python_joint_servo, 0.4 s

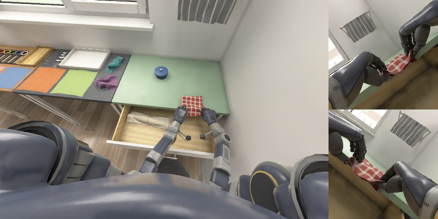R joints 8 -6 13 71 107 -43 -118, 501 -212 812, 66 24 -71, 67 24 71, 0, tips 14 37 126, 19 52 126, 4 51 126, -13 47 121, -28 49 109. L joints 79 -22 -90 55 -15 30 -10, 492 -97 813, 72 -26 -64, -60 22 -77, 11, tips 15 -35 124, 21 -60 125, 4 -61 125, -13 -60 121, -28 -61 109. Torso joints 662. Base. Head 7 60. Camera 98 7 1506, 49 6 -87, 12 -99 0
right.servo_j([0.138, -0.101, 0.233, 1.241, 1.860, -0.753, -2.053])
right.gripper.move(0.000)
right.move_thumb(0.014, 0.037, 0.126)
right.move_index(0.019, 0.052, 0.126)
right.move_middle(0.004, 0.051, 0.126)
right.move_ring(-0.013, 0.047, 0.121)
right.move_little(-0.028, 0.049, 0.109)
left.servo_j([1.374, -0.386, -1.565, 0.959, -0.259, 0.523, -0.167])
left.gripper.move(0.011)
left.move_thumb(0.015, -0.035, 0.124)
left.move_index(0.021, -0.060, 0.125)
left.move_middle(0.004, -0.061, 0.125)
left.move_ring(-0.013, -0.060, 0.121)
left.move_little(-0.028, -0.061, 0.109)
torso.move(0.662)
base.move(0.000, 0.000, 0.000)
head.move(0.119, 1.049)

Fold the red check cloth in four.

right.servo_j([0.138, -0.100, 0.233, 1.238, 1.859, -0.752, -2.053])
right.move_thumb(0.017, 0.061, 0.117)
right.move_index(0.020, 0.039, 0.121)
right.move_middle(0.005, 0.044, 0.123)
left.servo_j([1.341, -0.396, -1.533, 1.007, -0.255, 0.434, -0.177])
left.gripper.move(0.000)
left.move_thumb(0.017, -0.051, 0.118)
left.move_index(0.021, -0.050, 0.122)
left.move_middle(0.004, -0.055, 0.123)
left.move_ring(-0.013, -0.056, 0.121)
left.move_little(-0.028, -0.057, 0.109)
